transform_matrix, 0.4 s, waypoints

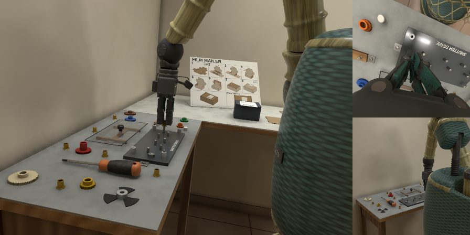R 506 -270 60, 0 0 -100, 3 100 0, 5. Base. Camera 405 589 293, 7 -97 -25, -99 -9 9
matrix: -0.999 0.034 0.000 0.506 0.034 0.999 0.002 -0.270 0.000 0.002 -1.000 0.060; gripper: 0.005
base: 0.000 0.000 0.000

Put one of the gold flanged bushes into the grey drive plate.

matrix: -0.999 0.033 0.000 0.506 0.033 0.999 0.002 -0.271 0.001 0.002 -1.000 0.049; gripper: 0.000
